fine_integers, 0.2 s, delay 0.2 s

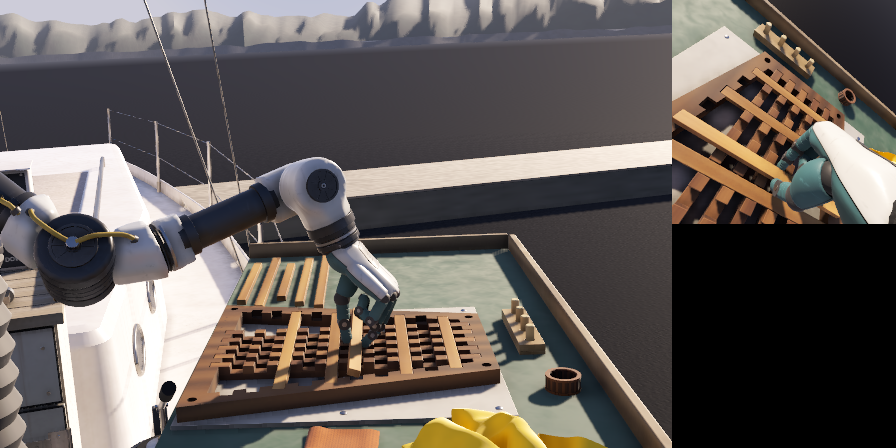R 474 -574 42, -19 19 -96, 72 -64 -27, 4, tips 15 33 124, 16 59 126, 7 45 64, -10 43 57, -22 42 52. Base. Camera -226 -1454 448, 59 78 -21, 79 -61 -5
47374,-57415,4163,-26290,-11869,1366,415,1486,3276,12446,1557,5921,12584,691,4462,6359,-987,4259,5664,-2175,4152,5154,0,0,0

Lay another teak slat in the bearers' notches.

47494,-57769,3732,-26499,-12035,862,0,1604,4194,12164,1663,5124,12346,687,4467,6356,-998,4282,5660,-2095,4067,5204,-14,9,2
